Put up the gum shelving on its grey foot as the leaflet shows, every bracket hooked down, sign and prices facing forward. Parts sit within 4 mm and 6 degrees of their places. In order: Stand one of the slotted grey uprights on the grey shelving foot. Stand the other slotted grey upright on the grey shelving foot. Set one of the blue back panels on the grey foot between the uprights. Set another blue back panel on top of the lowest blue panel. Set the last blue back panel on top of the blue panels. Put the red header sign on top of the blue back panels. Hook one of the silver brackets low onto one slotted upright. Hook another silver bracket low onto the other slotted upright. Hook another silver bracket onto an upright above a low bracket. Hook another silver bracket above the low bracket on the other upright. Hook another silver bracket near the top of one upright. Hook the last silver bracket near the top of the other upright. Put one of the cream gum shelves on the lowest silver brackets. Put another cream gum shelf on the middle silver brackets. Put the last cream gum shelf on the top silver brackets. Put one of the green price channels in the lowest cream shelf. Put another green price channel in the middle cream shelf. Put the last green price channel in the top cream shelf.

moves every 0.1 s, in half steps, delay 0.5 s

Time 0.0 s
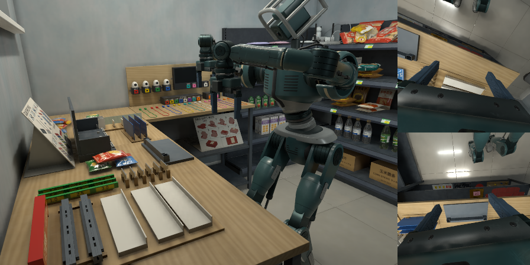C517 R511556596501600501559500419110e520514670 L524564494499600500559501419110e591522460

hold
R500496500 L500496500
R500484500e500484500 L500484500e500484500
R500470500e500468500 L500468500e500468500
R500456500e500458500 L500456500e500458500
R500448500e502454498 L500448500e500454502
R500454500e502458500 L500454500e500458502
R500462500e500462500 L500462500e500462500
R500464500e500462500 L500464500e500464500
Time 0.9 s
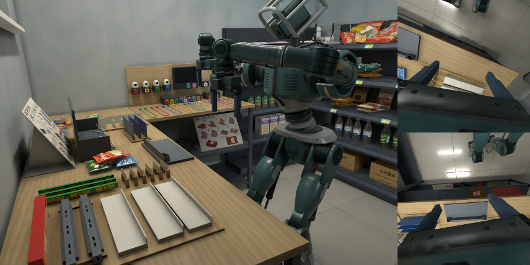C517 R511553596501600501559500419110e520513670 L524562494499600501559501419110e591521460

R500464500e500462500 L500464500e500464500
R500464500e500464500 L500466500e500464500
R500466500e500464500 L500466500e500464500
R500466500e500464500 L500464500e500464500
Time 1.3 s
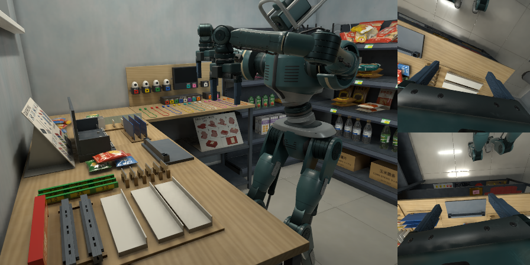C517 R511543596501600501559500419110e521503670 L524552494499600500559501419110e591511460

R500464500e500464500 L500462500e500464500
R500466500e498466500 L500466500e500466500
R500474500e498470502 L500476500e500468498
Re498484502
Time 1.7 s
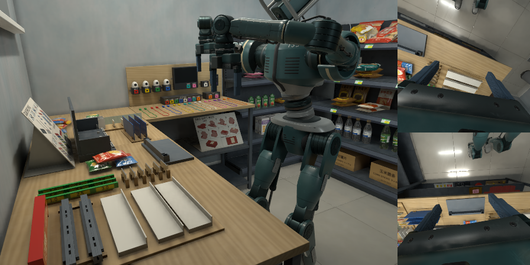C517 R511536596501600501559500419110e521495670 L524544494499600500559501419110e591504460

hold
hold
hold
hold
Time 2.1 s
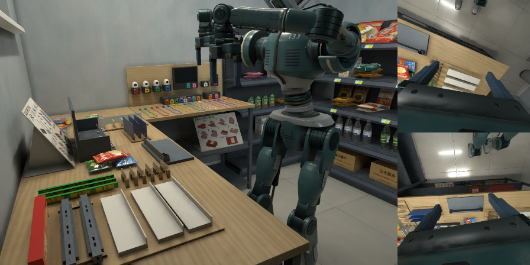C517 R511528596501600501559500419110e521487670 L524536494499600501559501419110e591496460

R498534498495506495460 L512504490509492504460
R495572495488512489460 L523512476519482506460
R495598493485516485460 L537522461531470508460
R496612491485520483460 L547528451540460514460
R499618487485524485460 L559530443546452516460
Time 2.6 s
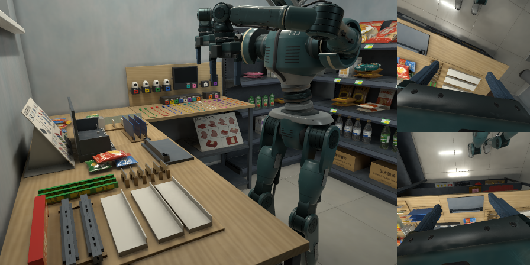C517 R511528596501600501559500419110e520485670 L524536494499600500559501419110e591494460

R502618488487526485460e526626514 L562530439546448516460
R504618489486528487460 L562528439543446517460
R504620489486530487500 L564526438541444517468
R508618489486532489500 L564526436540440514500
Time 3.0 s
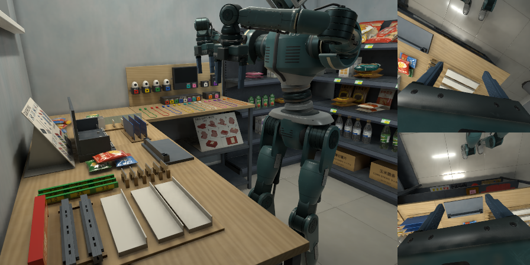C517 R510541596507599493552490415091e519499672 L529539489494599513569513428088e600498453

R510618492486534491500 L564524436538438514500
R512618492487534493500 L566524436536438514500
R514618493487536495500 L568524437534438513500
R514616493487536495500 L568522437531436510500
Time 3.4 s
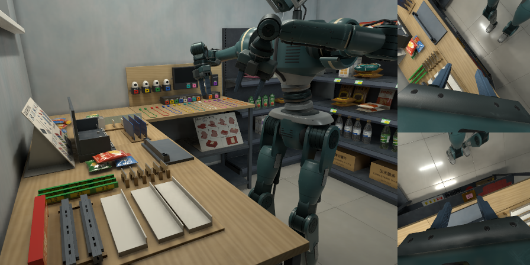C517 R511569593517596478530474408051e527531675 L543546474469586541586544474047e638512444

R516616493488538498500 L569522435529434508500
R518616493490538498500 L571522435527434508500
R522614494492538500500e585554475 L570522437527432508500
R522614492494540501500e589556465 L572522437525432507500e564470556
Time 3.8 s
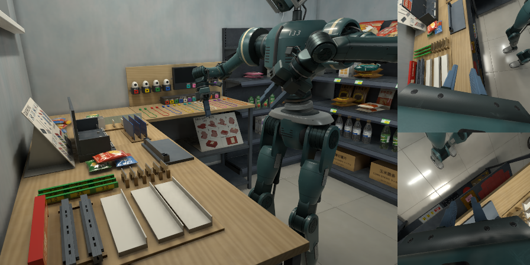C517 R513595591516592464505463407033e542547676 L557551460441569542581552527029e667513450

R526616493496540501500e587554457 L576522438523432507500
R526614491498540502500e584550448 L578520441523432507500
R526614491500542502500e582546438 L580522441523432507500
R526612491501542504500e578544428 L581522443521432506500
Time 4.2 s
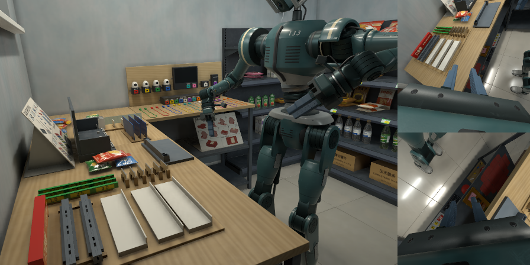C517 R517620589507588453478455413033e559559673 L572556446421557521553546572029e686506462

R531610490503540505500e572540421 L583522444521430508500
R528594492504534503500e559532422 L587522447521430508500
R524570495504526501500e543522433 L588522449519432508500
R513540497502514500500 L592522452519430508500
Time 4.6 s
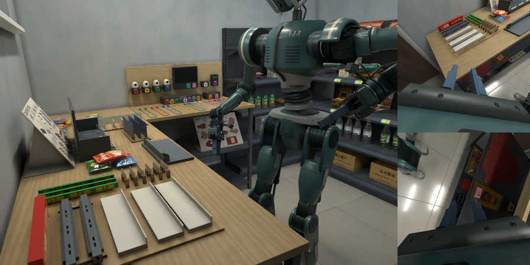C517 R521642587493586450457452423033e573567665 L586560434415552493513534593029e694502470

R504512499502504500500 L595522455517430508500
L597522457515430507500
L598520459515430507500
R500500500 L601520464513428507500
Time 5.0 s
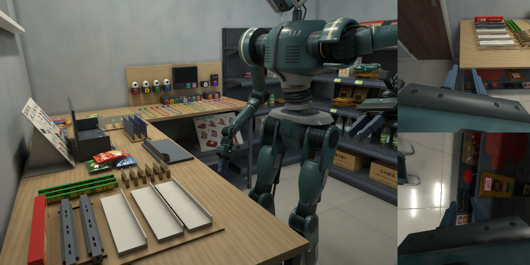C517 R528667585476587456436452440033e590577646 L606565421427551455456515589029e701496480

L601520468513428505500e493496492
L600520472511428504500
L601520476509428504500
L600520482510428502500
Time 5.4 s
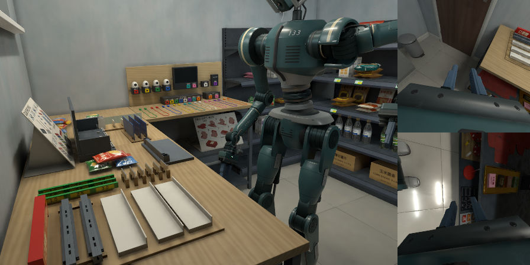C517 R529670585474587458434453442033e590577644 L624569412449554433421503561029e701493481

L601518486510428502500
L598514492510428502500e493516484
L597514496508428502500
L592512501508428502500
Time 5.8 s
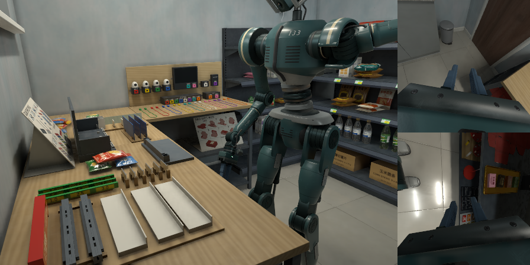C517 R529670585474587458434453442033e591577644 L646574405487560421401494512029e700491480

L589510504506428499500
L588508508506426499500
L585506512506426499500
L580504517506428499500
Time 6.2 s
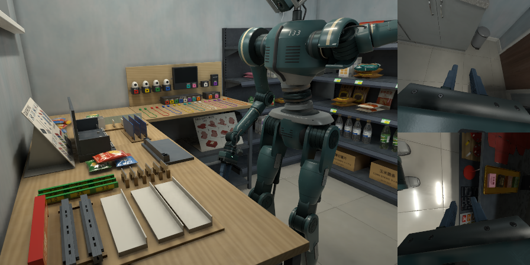C517 R529670585474587458434453442033e591577644 L670578401531567432412493453029e697494476

L577504520506428499500
L575500524504428501500
L570498525502428500500
L562496525500434498500
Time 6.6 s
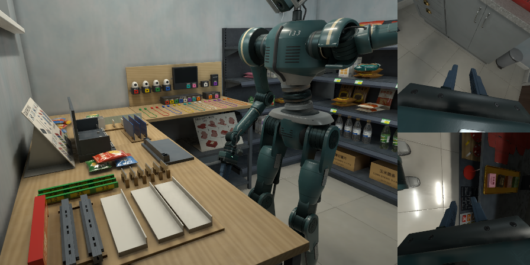C517 R529670585474587458434453442033e591577644 L689581402560570461449496414029e694498470

L554496524500442498500
L539496516500456498500
L529496510498470498500
L513496505498486498500
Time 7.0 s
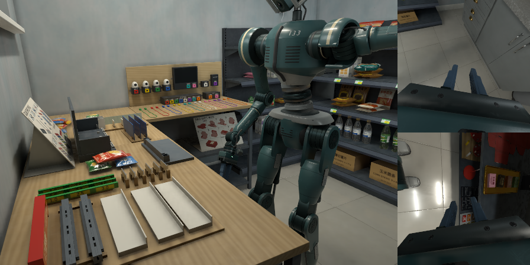C517 R529670585474587458434453442033e591577644 L706581406570572500501500400029e689502465

L504498503500496500500
L500500500
hold
hold
